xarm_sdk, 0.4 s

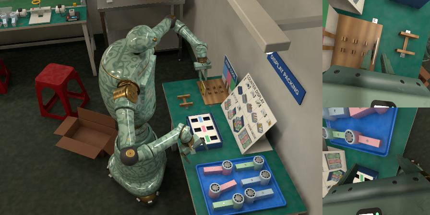R 459 -315 123, 42 7 -91, -69 -63 -37, 110. L 421 335 112, 16 -39 -91, -93 -36 0, 27. Base. Camera 497 -1320 1489, -16 69 -71, 98 20 -2
right.set_servo_cartesian([458.8, -315.2, 122.8, -158.0, -12.1, -52.4])
right.set_gripper_position(850)
left.set_servo_cartesian([420.7, 335.3, 112.1, -179.7, -25.0, -69.1])
left.set_gripper_position(209)
base.move(0.0, 0.0, 0.0)

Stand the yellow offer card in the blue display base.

right.set_servo_cartesian([458.9, -315.3, 122.7, -158.0, -12.1, -52.4])
left.set_servo_cartesian([423.3, 329.5, 95.8, -180.0, -25.3, -68.6])
left.set_gripper_position(186)
